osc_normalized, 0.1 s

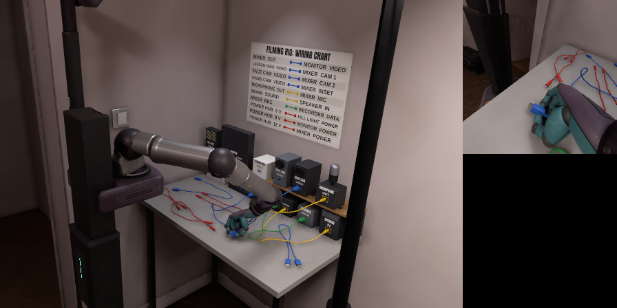R 375 -234 5, -39 -9 -91, -23 97 0, 0, tips 19 34 107, 19 54 109, 7 44 63, -9 41 57, -21 38 54. Base. Camera -594 -1186 858, 66 67 -34, 72 -69 5

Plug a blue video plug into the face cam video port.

[0.000, -0.001, -0.012, 0.000, 0.000, 0.000, 1.00, 0.000, 0.000, 0.000, 0.000, 0.000, 0.000, 0.000, 0.000, 0.000, 0.000, 0.000, 0.000, 0.000, 0.000, 0.000, 0.000, 0.000, 0.000]
